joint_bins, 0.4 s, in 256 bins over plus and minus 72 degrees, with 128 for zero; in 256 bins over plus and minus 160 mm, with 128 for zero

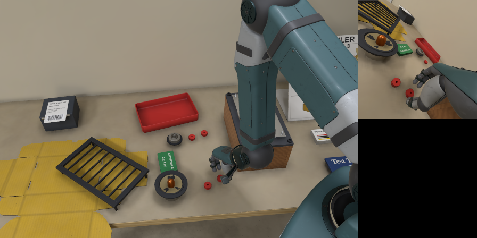R joints 21 59 134 -50 0, 418 -124 37, 0 0 -100, 93 -36 0, 36, tips 15 22 124, 24 72 125, 6 73 125. Torso joints 795. Base. Camera 110 386 839, 49 -53 -69, -75 -66 -3

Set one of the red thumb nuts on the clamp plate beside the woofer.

128 133 124 127 128 96 128 128 128 128 128 128 128 128 128 128 128 128 128
